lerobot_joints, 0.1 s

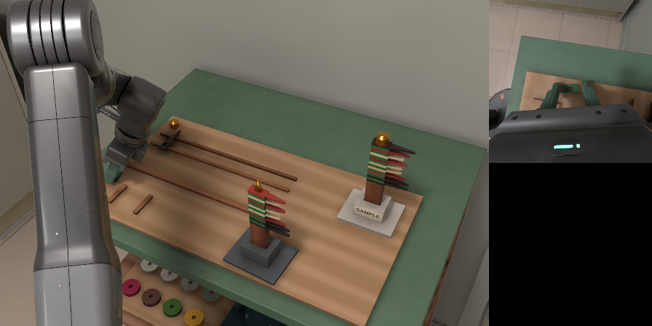R joints -24 54 71 34 50 90, 594 287 849, -2 46 -89, 100 5 0, 43. Torso joints 447. Base. Camera -165 -300 1655, 70 26 -66, 31 -95 -4
{"j1.pos": -24.2, "j2.pos": 53.6, "j3.pos": 70.6, "j4.pos": 34.2, "j5.pos": 50.3, "j6.pos": 90.1, "grip.pos": 40, "t1.pos": 447.4, "forward.pos": 0.0, "left.pos": 0.0, "turn_left.pos": 0.0}

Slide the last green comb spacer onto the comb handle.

{"j1.pos": -24.2, "j2.pos": 54.0, "j3.pos": 70.7, "j4.pos": 34.4, "j5.pos": 49.9, "j6.pos": 89.7, "grip.pos": 40, "t1.pos": 447.4, "forward.pos": 0.0, "left.pos": 0.0, "turn_left.pos": 0.0}
